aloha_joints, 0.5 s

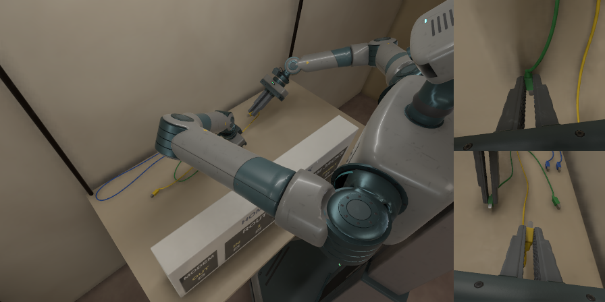R joints 43 65 -65 100 -70 40 -59, 588 -287 116, 28 70 -66, 93 -37 0, 12. L joints 86 3 -125 84 -78 35 149, 544 -124 32, -9 -34 -94, 97 -26 0, 12. Torso joints 826. Base. Camera 125 532 997, 37 -50 -78, -80 -59 0
[1.495, 0.044, -2.190, 1.463, -1.366, 0.619, 2.598, 0.09, 0.757, 1.135, -1.132, 1.738, -1.214, 0.701, -1.037, 0.09, 0.826, 0.000, 0.000, 0.000]

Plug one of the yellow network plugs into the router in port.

[1.472, 0.039, -2.196, 1.443, -1.373, 0.612, 2.584, 0.00, 0.758, 1.135, -1.132, 1.738, -1.215, 0.701, -1.037, 0.00, 0.826, 0.000, 0.000, 0.000]
